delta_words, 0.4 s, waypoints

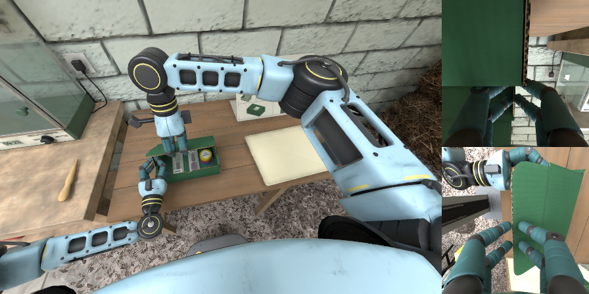R -124 361 253, 3 99 -15, -20 15 97, 10, tips 19 -13 131, 19 13 131, -19 13 131, -19 -13 131. L -245 478 277, -19 -2 98, -98 -1 -19, 0, tips 18 5 130, 19 -8 131, -19 -8 130, -19 4 131. Base. Head -12 54. Camera 592, 0 81 59, 100 0 0

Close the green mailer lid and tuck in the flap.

R right 4 down 24 near 14 tipaway 22 tipleft 5 open 1t500500500i500500500m500500500r500500500 L right 0 tipaway 0 open 1t500478486i500533477m500532479r500468476 B500500500
